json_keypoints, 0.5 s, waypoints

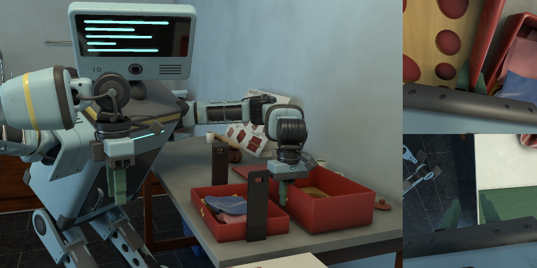R 412 -336 191, 1 0 -100, 88 -48 1, 41. L 574 159 47, -1 -1 -100, -59 -81 2, 6. Base. Camera 955 -837 479, -55 81 -22, 83 56 1
{"right": {"points": [410.3, -336.4, 311.1, 385.0, -321.9, 190.8, 438.2, -350.9, 191.4]}, "left": {"points": [575.4, 161.2, 167.3, 566.4, 149.1, 47.6, 581.7, 169.9, 47.1]}, "base": [0.0, 0.0, 0.000]}

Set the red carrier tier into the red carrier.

{"right": {"points": [409.5, -336.6, 311.3, 384.4, -322.1, 191.0, 437.5, -351.1, 191.7]}, "left": {"points": [570.2, 160.4, 250.0, 565.0, 153.8, 129.9, 576.8, 170.1, 130.2]}, "base": [-0.2, -0.1, 0.000]}
